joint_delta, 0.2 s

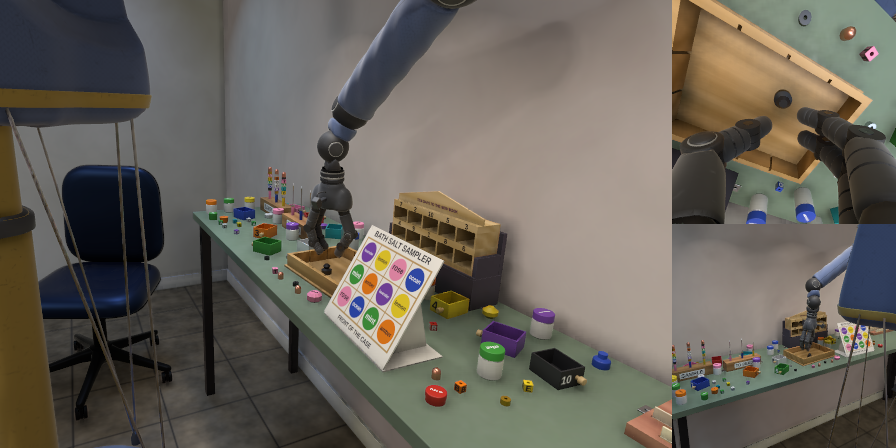R joints 78 68 -119 121 -51 -26 44, 504 -405 73, 9 4 -100, -2 100 4, 30, tips 0 -26 177, 15 24 178, -15 28 178. Torso joints 920. Base. Camera -453 -1041 442, 81 53 -26, 55 -83 4

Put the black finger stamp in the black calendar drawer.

R483501501497525486505501t500499500i500501500m500497500 B500500500
